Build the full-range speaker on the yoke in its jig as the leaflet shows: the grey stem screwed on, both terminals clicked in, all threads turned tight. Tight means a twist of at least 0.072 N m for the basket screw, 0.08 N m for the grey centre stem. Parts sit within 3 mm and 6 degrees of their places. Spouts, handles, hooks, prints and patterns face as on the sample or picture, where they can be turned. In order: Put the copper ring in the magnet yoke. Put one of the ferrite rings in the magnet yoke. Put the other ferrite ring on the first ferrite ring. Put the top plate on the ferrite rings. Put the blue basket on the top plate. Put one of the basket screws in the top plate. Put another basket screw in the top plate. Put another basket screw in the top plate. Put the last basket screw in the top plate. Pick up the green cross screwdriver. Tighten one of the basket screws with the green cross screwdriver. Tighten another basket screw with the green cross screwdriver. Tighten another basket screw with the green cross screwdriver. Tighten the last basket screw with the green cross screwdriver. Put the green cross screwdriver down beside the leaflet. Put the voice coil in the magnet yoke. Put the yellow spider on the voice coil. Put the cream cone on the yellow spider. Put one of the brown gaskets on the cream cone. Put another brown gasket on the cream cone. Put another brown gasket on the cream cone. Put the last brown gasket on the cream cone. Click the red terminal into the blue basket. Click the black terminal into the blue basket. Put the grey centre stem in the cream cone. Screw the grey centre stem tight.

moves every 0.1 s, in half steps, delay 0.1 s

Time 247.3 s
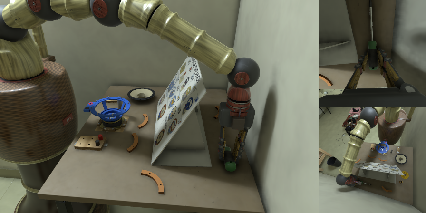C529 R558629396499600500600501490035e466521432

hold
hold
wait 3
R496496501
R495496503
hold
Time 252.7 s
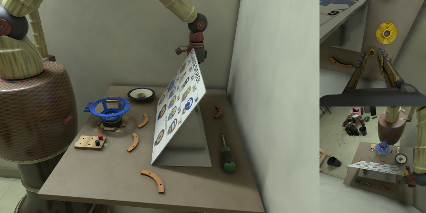C529 R543617505500600500478500598033e457487489

hold
R498494498
hold
hold
hold
R498504498
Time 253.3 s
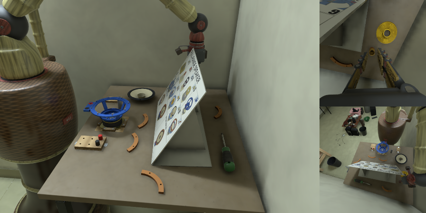C529 R543617505500600500478500598033e457487489

R499514494
R499522494
R499522496
R496520497
R496514497
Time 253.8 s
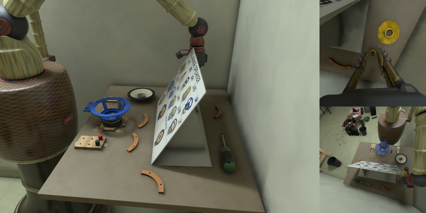C529 R543622504500600500478500598033e459491489

R496506497
hold
R496496499
R498494500500502500487
hold
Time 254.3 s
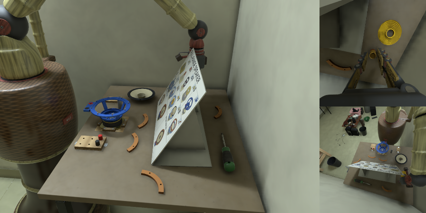C529 R543623504500600500478500598033e459491489

R498496500500500500500
hold
hold
hold
hold
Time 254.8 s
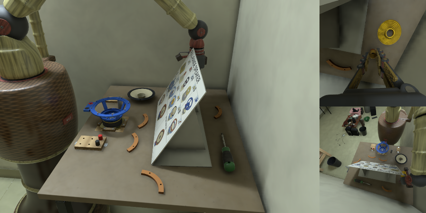C529 R543623504500600500478500598022e459492489

hold
R496482497
R496464499
R496430499
R494406501
R493386503e474462497
R489382506
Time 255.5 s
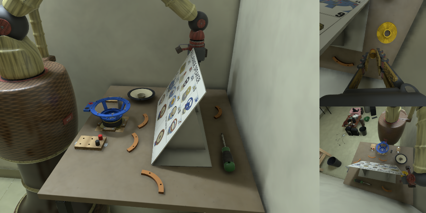C529 R543609505500600500478500598022e453481488

R479384512
R474388519500502500500
R450416535500508502500
R429450543500512502500
R407484529500514502500
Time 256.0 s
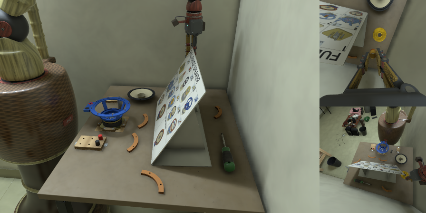C529 R535585510500600500482500598022e441467490

R396502500502514500500
R393510465502516502500
R399506442502520502500
R406506427500520502500
R411504422500516502500
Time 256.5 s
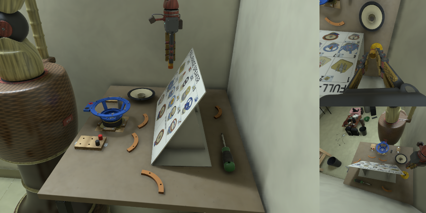C529 R510586505500600501497499600022e424455484

R413504420500514502500
R413502420500514502500
R413502420500514502500
R413502420498514502500
R414502418498514502500
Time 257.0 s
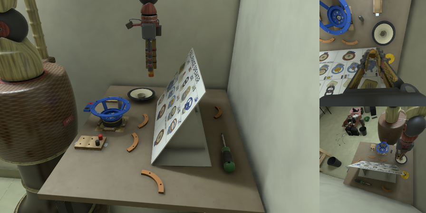C529 R489587485500600501509499600022e409448476

R414504418498514502500
R414504418500514502500
R415506421500514502500
R415510421498516502500
R417520423498518502500
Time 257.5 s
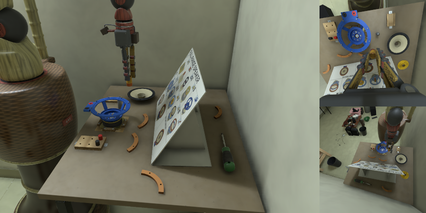C529 R467589465499600501522499598022e395443469

R426542431498514502500
R441566444
R468582465
R489584486
R498568498
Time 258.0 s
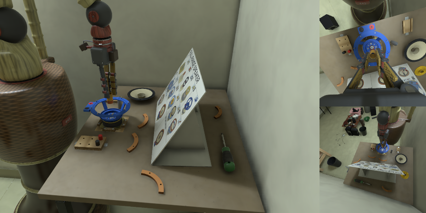C529 R453604452499600501529499596022e400448463

R498542500
R496516499
R496504499
hold
hold
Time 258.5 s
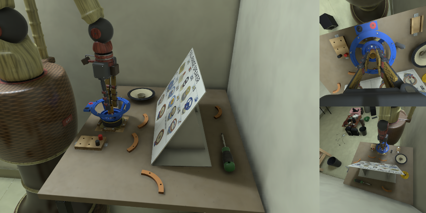C529 R453612452499600500529500596022e405451463

hold
hold
hold
R498498500
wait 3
R498498498
R498500498
